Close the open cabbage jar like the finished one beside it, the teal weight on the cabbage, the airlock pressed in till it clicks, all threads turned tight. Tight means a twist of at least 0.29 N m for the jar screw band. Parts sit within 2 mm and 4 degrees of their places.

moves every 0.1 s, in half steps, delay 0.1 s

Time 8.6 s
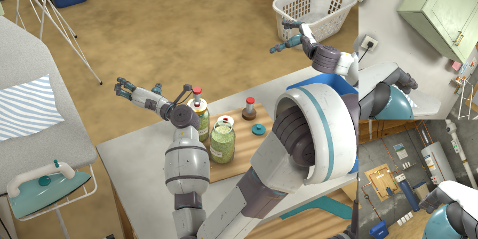C547 R597793633426545549545479587119t521486652i530630654m506630655e732793548 L460791567473532591593531517119t521513652i530370654m506370654e510818414

hold
hold
hold
L500498500
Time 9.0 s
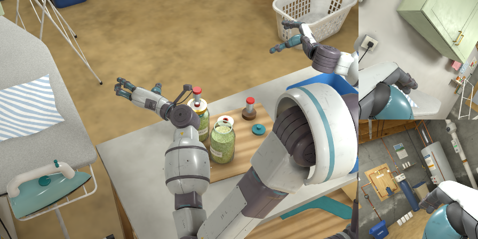C547 R597792633426546549545479587119t521486652i530630654m506630655e732793548 L460791567473532591593531517119t521513652i530370654m506370654e510817414

hold
hold
R500486500 L500484500
R500470500e499484506 L500468500e486488505
R500440500e499472516 L500438500e471478512
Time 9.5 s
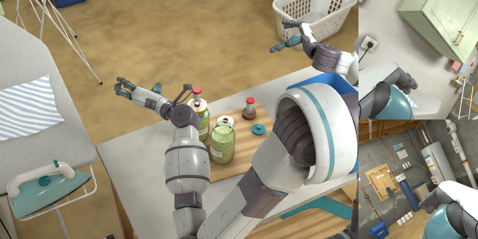C547 R597791633426546549545479587119t521486652i530630654m506630655e732793549 L461789567473532591593531517119t521514652i530370654m506370654e509817414

R500418500e499464526 L500414500e459472518
R500406500e497464532 L500400500e449468526
R500396500e495462536 L500392500e443464530
R500386500e492456539 L500390500e445462534
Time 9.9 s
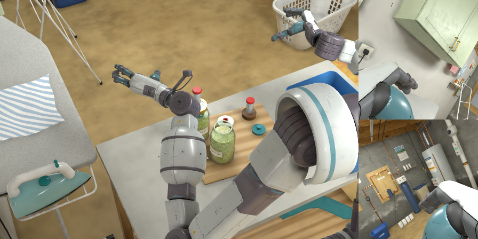C547 R597775633426545549545479587119t521486652i530630654m506630655e732787553 L461772567473531591593531517119t521514652i530370654m506370654e502813417

R500390500e490454540 L500404500e451466532
R500388500e487454540 L499424498e463472528
R499390498e484454539 L499450498e476482518
R499396498e483454538 L499476498e489492508
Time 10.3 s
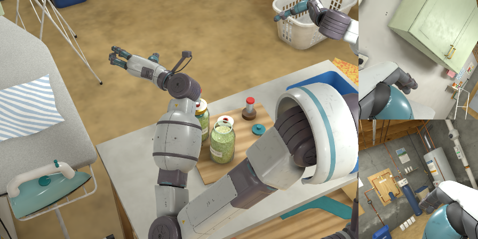C547 R597756633426545549545479587119t521486652i530630654m506630655e730778561 L461756567473531591593531517119t521514652i530370654m506370654e493806424

R500406500e485458534 L500490500e495496504
R500430500e488468524
R500454500
R502478499
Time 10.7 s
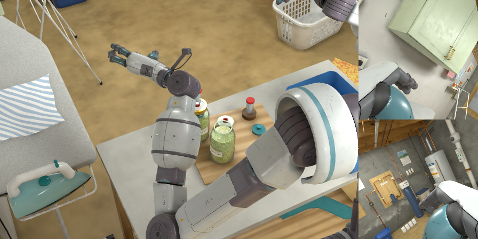C547 R597737633426546549545479587119t521486652i530630654m506630655e726770567 L460753567473532591593531517119t521514652i530370654m506370654e491805425

hold
hold
hold
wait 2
B499500503
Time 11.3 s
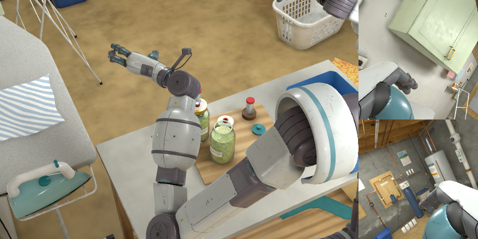C547 R597735633426546549545479587119t521486652i530630654m506630655e726769568 L460753567473531591593531517119t521514652i530370654m506370654e491805425

B497500513
B495500527
B492500542
B489499554
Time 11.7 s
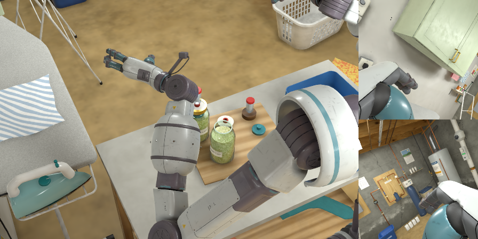C547 R589735630423545545540479589119t521486652i530630654m506630655e722769570 L456753559468532589592531522119t521514652i530370654m506370654e493805419

B486499565
B484499573
B483499579
B483499581
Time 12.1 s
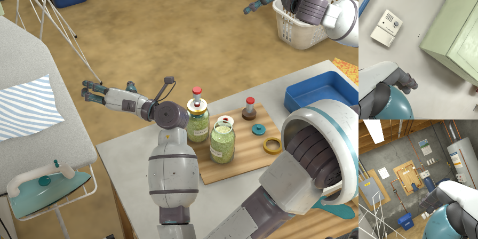C547 R559735615416545531523479595119t521486652i530630654m506630655e703769580 L441753520453532582587531538119t521514652i530370654m506370654e502805392

B483499581
B484499577
B486499570
B488499561
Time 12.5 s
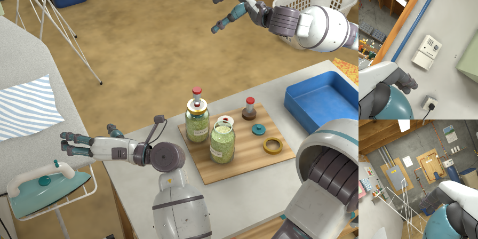C547 R527735590412546512502479598119t521486652i530630654m506630655e675769588 L433753471436531570577531556119t521514652i530370654m506370654e521804360

B490499550
B492499537
B495500522
hold
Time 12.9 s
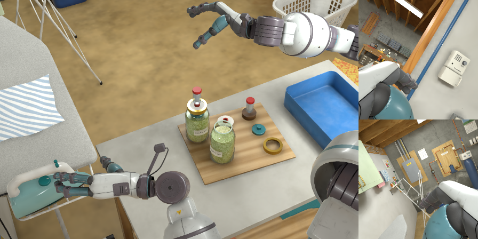C547 R513735573411546501490479597119t521486652i530630654m506630655e656769590 L434753444428531562569531565119t521514652i530370654m506370654e537804341

hold
hold
hold
hold
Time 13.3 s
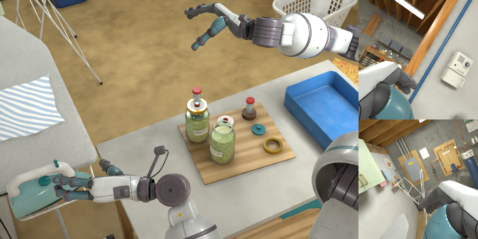C547 R511735572411546500489479597119t521486652i530630654m506630655e654769589 L434753442427531560568531566119t521514652i530370654m506370654e539805340

R500498498
hold
hold
hold
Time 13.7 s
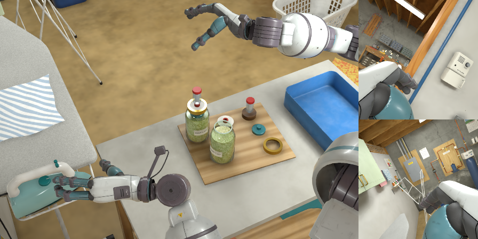C547 R511735571411545499489479597119t521486652i530630654m506630655e654769589 L434753441427531560568531566119t521514652i530370654m506370654e539805340

E495500
E476501
E445502
E409503
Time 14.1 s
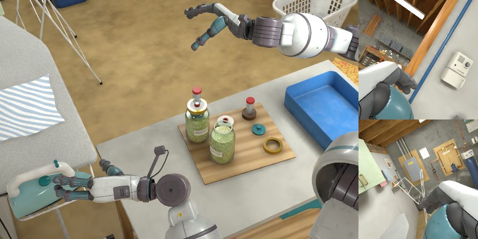C547 R511735572411545499489479597119t521486652i530630654m506630655e654769589 L434753441427531560568531566119t521514652i530370654m506370654e539805340

E378504
E358504
E352505
E362504
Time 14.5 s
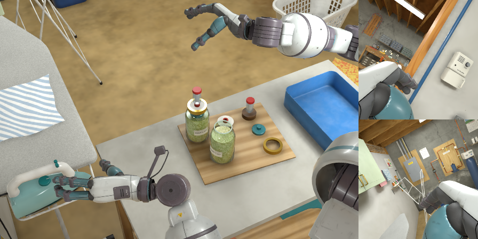C547 R511735572411545499489479597119t521486652i530630654m506630655e654769589 L434753441427531560568531566119t521514652i530370654m506370654e539805340

E386504
E422503
hold
hold
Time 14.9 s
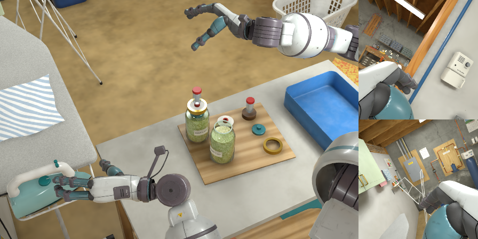C547 R511735572411545499489479597119t521486652i530630654m506630655e654769589 L434753441427531560568531566119t521514652i530370654m506370654e539805340

hold
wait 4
Ri499500500m500498500
Ri497500500m500476498
Ri494500500m500446482
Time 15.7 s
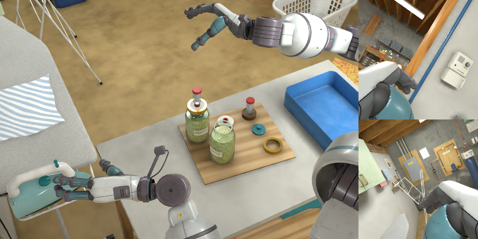C547 R511735572411545499489479597119t521486652i530630654m506630654e654769589 L434753441427531560568531566119t521514652i530370654m506370654e539805340

Ri493500499m502432454
Rm503449448
Rm502477461
hold
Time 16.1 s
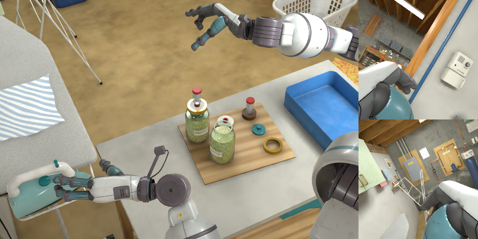C547 R511735572411545499489479597087t521486652i523627654m507560614e654769589 L434753441427531560568531566119t521514652i530370654m506370654e539805340

Rm500498492
Rm500500494
hold
R499502497501498498500
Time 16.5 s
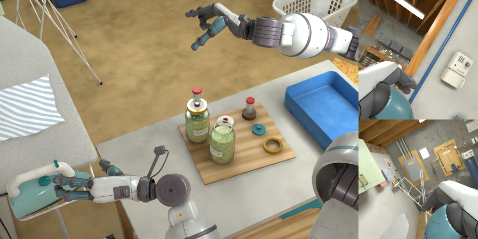C547 R511735572411545499489479597083t521486652i522625654m508554596e654769589 L434753441427531560568531566119t521514652i530370654m506370654e539805340

R498506495503496495500
R498510492508494490500
R496516486509492487500
R495522484511488483500
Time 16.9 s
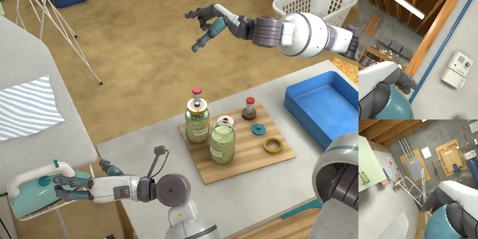C547 R511736571412548499486477596084t521486652i522625654m508555593e654768590 L434753441427531560568531566119t521514652i530370654m506370654e539805340

R497526480515484481500
R500528479517482477500e508470514
R502534476519480474500e507464516
R502538476521478470500e510462515
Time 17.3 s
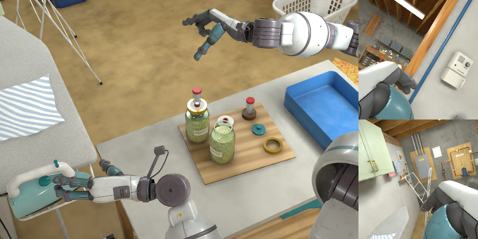C547 R510741567420559496473470592084t521486652i522625654m508555593e655764591 L434753441427531560568531566119t521514652i530370654m506370654e539805340

R506544476525474468500e511462513
R510546478526472466500e513458514
R516554479527470464500e516458516
R521552482527468464500e516454516
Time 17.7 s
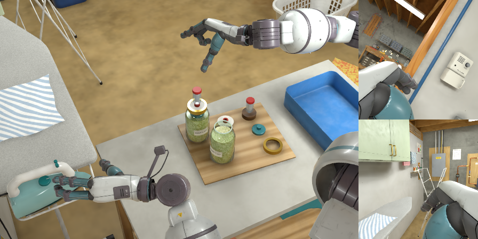C547 R512751562435576495452464580084t521486652i522625654m508555593e657757594 L434753441427532560568531566119t521514652i530370654m506370654e539805340

R528556483528466463500e519452515
R533558486528464461500e522450514
R538556489528460461500e523448513
R544556495527460460500e525448512
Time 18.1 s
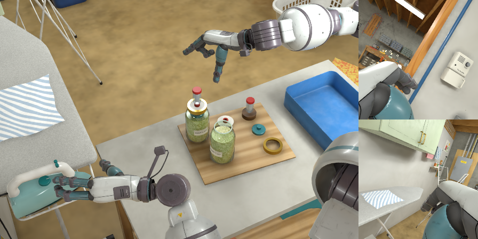C547 R518763559457590499427466559084t521486652i522625654m508555593e660748597 L434753441427531560568531566119t521514652i530370654m506370654e539805340

R551558499526458462500e528448511
R555552503525458463500e532446508
R561552506522456464500e535448508
R563546510519456465500e536448506
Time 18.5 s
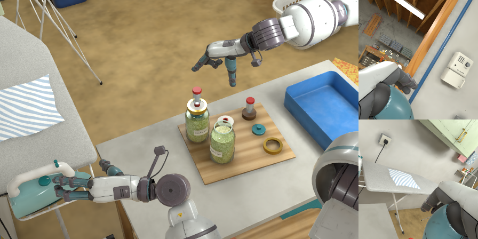C547 R529775558481598509407479529084t521486652i522625654m508555593e666737599 L434753441427531560568531566119t521514652i530370654m506370654e539805340

R565546511517454466500e536452506
R566540513515456469500e537452502
R566536516513456473500e538454501
R566530516511456476500e541456500
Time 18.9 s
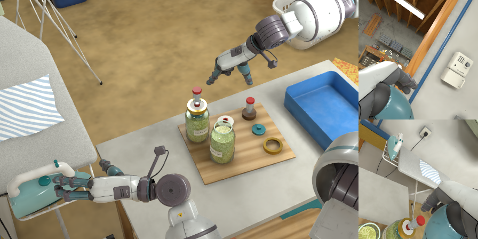C547 R543784561499598519400499497084t521486652i522625654m508555593e673728600 L434753441427531560568531566119t521514652i530370654m506370654e539805340

R566530516507456479500e542460498
R565526515503458481500e541462495
R561520518502460485500e542464494
R559520514502462488500e542468494
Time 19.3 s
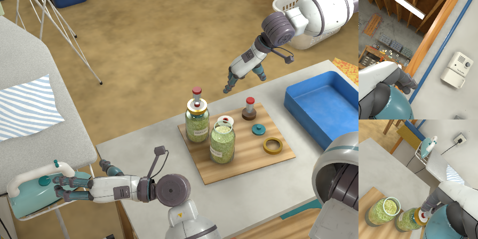C547 R556790564505596526406514468084t521486652i522625654m508555593e682720600 L434753441427531560568531566119t521514652i530370654m506370654e539805340

R555518512500464491500e541472493
R549512511498466495500e539474492
R544510511497468496500e537476491
R543510510496470498500e533480491
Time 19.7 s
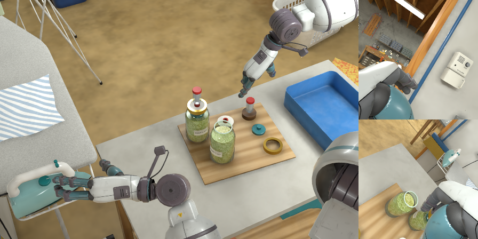C547 R566793566504596528417519448084t521486652i522625654m508555593e690714598 L434753441427531560568531566119t521514652i530370654m506370654e539805340

R539508508497472501500e535482490
R535510508496474503500e533488491
R528504507495478504500e533488491
R525504505494480506500e530490491
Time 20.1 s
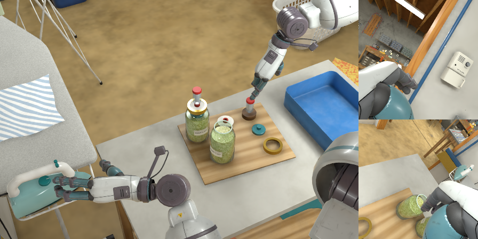C547 R575795568497596526431517430084t521486652i522625654m508555593e698710596 L434753441427531560568531566119t521514652i530370654m506370654e539804340

R521504503496482507500e527492492
R519504503498484508500e525494491
R516500504499486506500e523494492
R514500503499488506500e520494493
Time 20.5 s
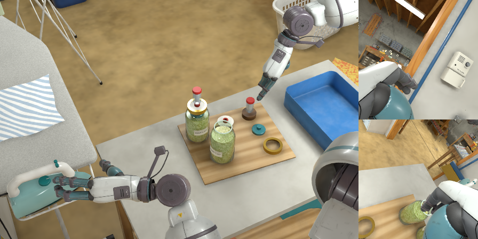C547 R579796568490597523439512422084t521486652i522625654m508555593e704709594 L434753441427532560568531566119t521514652i530370654m506370654e539805340

R511504501497490505500e516496495
R508502502497492505500e516498495
R505500503498494504500e511498497
R504500500499496502500e508498498
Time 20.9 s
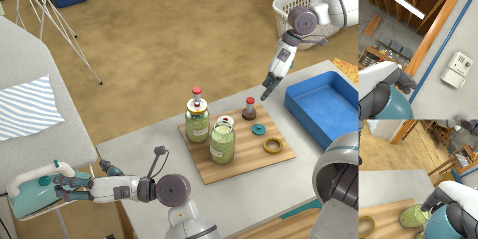C547 R581796569483596521446508416084t521486652i522625654m508555593e707708593 L434753441427531560568531566119t521514652i530370654m506370654e539805340

R503502499499498502500e505500498
hold
R502504501500500500500
hold
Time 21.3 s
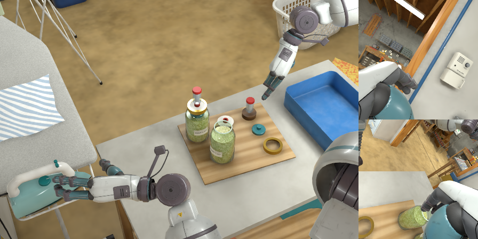C547 R582796569481596520447507415084t521486652i522625654m508555593e708708593 L434753441427531560568531566119t521514652i530370654m506370654e539804340

hold
hold
R490500510498500499500t500502501i499498501
R478502522496500498500t500505501i499494500e479510509
R463522539494500494500t500508501i500491500
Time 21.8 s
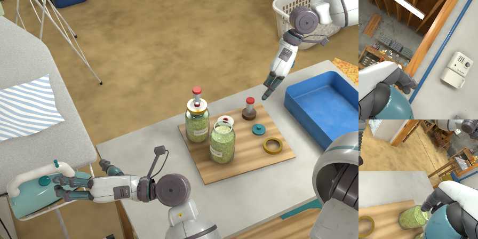C547 R581796569481596520447507415083t521486652i522625654m508555593e708708593 L434753441427531560568531566119t521514652i530370654m506370654e539804340

R457552545490500492500t500511501i500490500
R466582536489500491500t500512501i500490500
R482606520487500491500i500489500e437530518
R496618507487500491500t500505498i500489496e441536515
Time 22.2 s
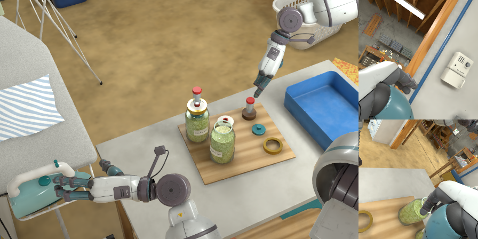C547 R574805577486598513448504415065t522499655i521613655m508555593e697711597 L434753441427532560568531567119t521514652i530370654m506370654e539805340

R498620504489500491500t500506499i501489490e443542512
R499622502490500492500t500508500i502490486e447550509
R497620501489500494500t500509499i503491485e446554507
R500618500489500491500t500510493i502491490e447558505
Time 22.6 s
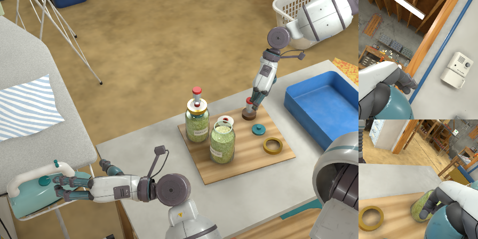C547 R574828578492600505448500415049t522506653i523597645m508555593e685720599 L434752441427531560568531567119t521514652i530370654m506370654e539804340

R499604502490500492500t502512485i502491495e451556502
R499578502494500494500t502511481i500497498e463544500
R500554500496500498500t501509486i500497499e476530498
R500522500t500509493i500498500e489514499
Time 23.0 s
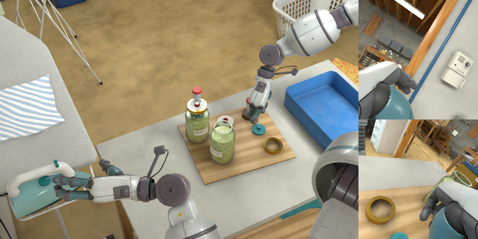C547 R574850577498600497448497415029t524521640i525587635m508555593e675731600 L434753441427532560568531566119t521514652i530370654m506370654e539805340

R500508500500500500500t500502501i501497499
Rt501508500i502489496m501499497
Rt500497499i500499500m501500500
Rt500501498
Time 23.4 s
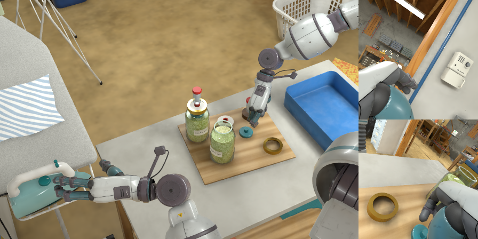C547 R574853577498600497448496415021t524528635i526583634m508555592e673733600 L434753441427531560568531566119t521514652i530370654m506370654e539805340

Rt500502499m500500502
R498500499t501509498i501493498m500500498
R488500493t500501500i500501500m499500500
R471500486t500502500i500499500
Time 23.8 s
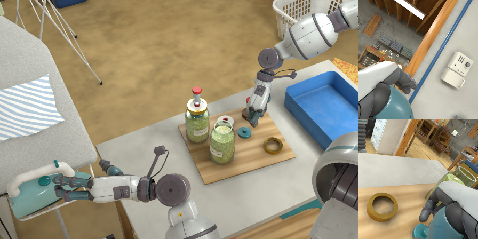C547 R573853577498600497448496415017t524532633i526583635m509554593e673732600 L434753441427531560568531566119t521514652i530370654m506370654e539805340

R447500475t500498501i499505502
R429500468m500500501e436504501
R435500469e439502498
R454500479i500501500e457500499
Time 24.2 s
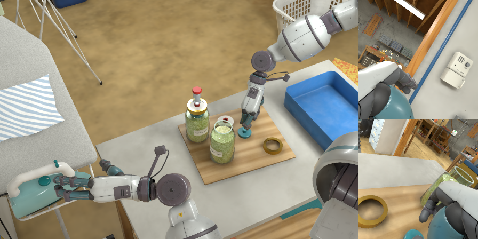C547 R564853573498600497448496415016t524532633i525584635m508554593e665734600 L434753441427531560568531567119t521514652i530370654m506370654e539805340

R477496492
hold
hold
hold
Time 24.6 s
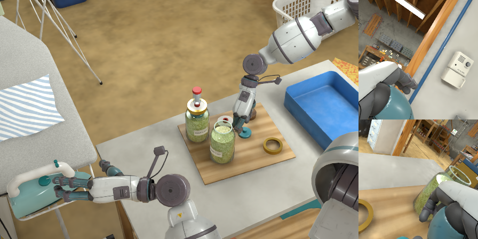C547 R558853570499600497448497415017t524532633i525585635m508554593e659734600 L434753441427532560568531566119t521514652i530370654m506370654e539805340

hold
R503510506
R506520515
R507538520
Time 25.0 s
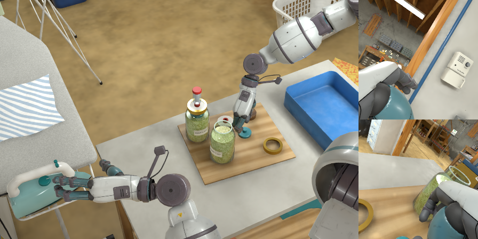C547 R558853571498600497448496415017t524532633i525585635m508554593e659734600 L434753441427531560568531566119t521514652i530370654m506370654e539805340

R506546522
R504544514e491526495
R502530505e490514497
R498514499
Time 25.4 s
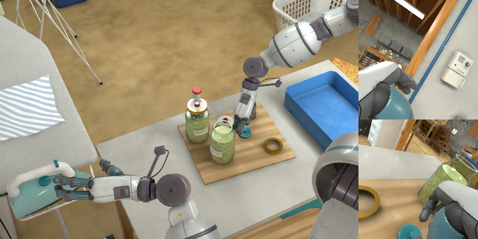C547 R560861574498600496448496415017t524532633i525585635m508554593e658740599 L434753441427532560568531566119t521514652i530370654m506370654e539805340

R501506498
hold
hold
hold
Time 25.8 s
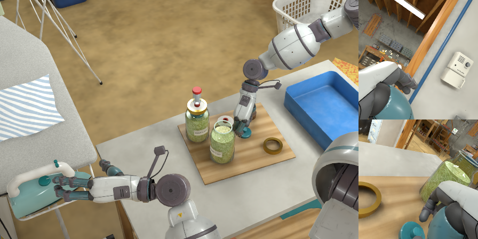C547 R560863575498600497448496415017t524532633i525585635m508554593e658740599 L434753441427531560568531566119t521514652i530370654m506370654e539805340

Rt500503500i501496500
Rt500505500i501495500
Ri501495500
Ri500495500
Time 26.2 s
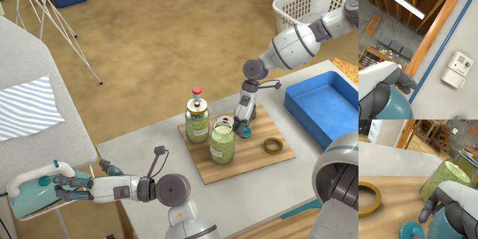C547 R560863575498600497448496415012t524535633i526581635m508554593e658740599 L434753441427531560568531566119t521514652i530370654m506370654e539805340

Ri500495500
Ri500495500
Rt500502500i501495500
Rt500503500i501495500
